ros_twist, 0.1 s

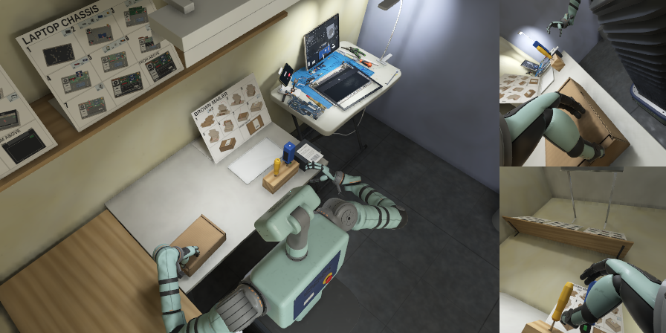R 304 -452 166, 69 62 -38, 49 -3 87, 58, tips 13 4 105, 17 75 105, 3 74 105. L 403 178 81, 0 6 -100, -7 100 6, 58, tips 13 -4 104, 17 -75 105, 4 -74 105. Base. Camera -202 456 1597, 41 -42 -81, -71 -71 1

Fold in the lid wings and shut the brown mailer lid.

right_twist: {linear: {x: 0.003, y: -0.224, z: -0.028}, angular: {x: 0.12, y: 0.04, z: -0.27}}
right_gripper: {position: 0.058}
right_thumb: {thumb_x: 0.000, thumb_y: 0.000, thumb_z: 0.000}
right_index: {index_x: 0.000, index_y: 0.000, index_z: 0.000}
right_middle: {middle_x: 0.000, middle_y: 0.000, middle_z: 0.000}
left_twist: {linear: {x: 0.000, y: 0.000, z: 0.000}, angular: {x: 0.00, y: 0.00, z: 0.00}}
left_gripper: {position: 0.059}
left_thumb: {thumb_x: 0.000, thumb_y: 0.000, thumb_z: 0.000}
left_index: {index_x: 0.000, index_y: 0.000, index_z: 0.000}
left_middle: {middle_x: 0.001, middle_y: -0.013, middle_z: 0.001}
cmd_vel: {linear: {x: 0.000, y: 0.000}, angular: {z: 0.00}}
